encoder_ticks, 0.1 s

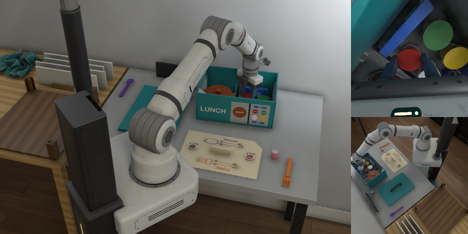R joints -23 62 69 0 49 19, 680 266 50, 0 0 -100, 7 -100 0, 48. Torso joints 562. Base. Camera -426 -898 1177, 42 67 -62, 84 -54 -1
1784,2753,2833,2050,2605,2263,48,562,0,0,2048

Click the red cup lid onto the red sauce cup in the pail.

1784,2754,2832,2050,2606,2263,60,562,0,0,2048
